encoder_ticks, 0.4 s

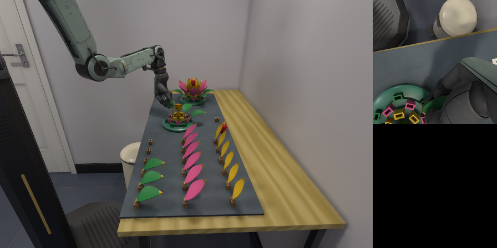R joints -15 11 86 -17 -97 -80, 523 8 90, 8 -80 -60, 1 60 -80, 0, tips 20 46 149, 30 62 150, 8 62 150, -13 52 68. Torso joints 760. Base. Camera -52 -815 509, 56 68 -47, 77 -64 0
1878,2173,3027,1859,947,1137,0,20,46,149,30,62,150,8,62,150,-13,52,68,760,0,0,2048

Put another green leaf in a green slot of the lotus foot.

1885,2160,3028,1871,979,1143,0,20,54,147,29,58,148,7,58,148,-13,52,68,760,0,0,2048
